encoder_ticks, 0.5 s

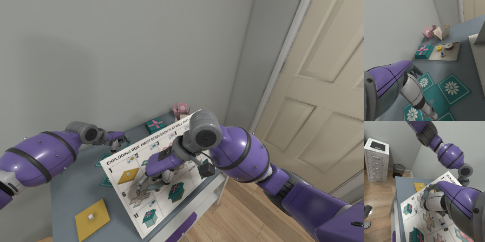R joints 54 33 -32 131 67 -91 -3, 358 -41 194, -8 4 -100, 34 94 1, 0, tips 33 78 95, 29 110 121, 5 40 64, -10 38 59. L joints 88 27 -73 65 67 -49 5, 645 96 92, -4 -3 -100, -86 52 2, 72, tips 15 12 123, 16 -106 124, 6 -43 74, -10 -40 66. Torso joints 455. Base. Camera 158 -29 576, 76 -27 -60, -34 -94 0
2664,2419,1681,3538,2809,1010,2009,0,33,78,95,29,110,121,5,40,64,-10,38,59,3048,2360,1217,2789,2813,1494,2110,72,15,12,123,16,-106,124,6,-43,74,-10,-40,66,455,0,0,2048

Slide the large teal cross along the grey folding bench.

2664,2419,1681,3537,2810,1010,2009,0,33,78,96,29,110,121,5,40,64,-10,37,60,2995,2344,1212,2725,2745,1575,2129,71,16,12,123,16,-106,124,6,-43,74,-10,-40,66,455,0,0,2048
